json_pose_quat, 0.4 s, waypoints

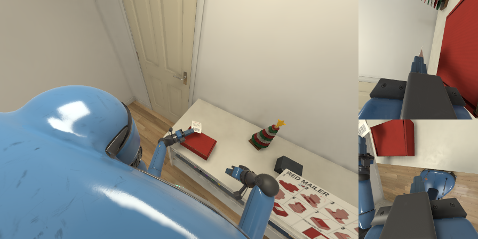R 381 -77 215, 19 44 -88, 21 -89 -40, 0. L 507 240 163, 89 -46 0, 0 0 -100, 0. Base. Camera 90 41 912, 48 36 -80, 60 -80 0
{"right": {"position": [0.381, -0.077, 0.215], "rotation": [0.216, -0.966, -0.084, -0.116], "gripper": 0.000}, "left": {"position": [0.507, 0.240, 0.163], "rotation": [0.368, -0.366, 0.605, -0.603], "gripper": 0.000}, "base": [0.000, 0.000, 0.000]}

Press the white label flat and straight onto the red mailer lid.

{"right": {"position": [0.418, -0.030, 0.203], "rotation": [0.213, -0.967, -0.075, -0.119]}, "left": {"position": [0.493, 0.222, 0.156], "rotation": [0.296, -0.345, 0.639, -0.621]}, "base": [0.000, 0.001, 0.001]}
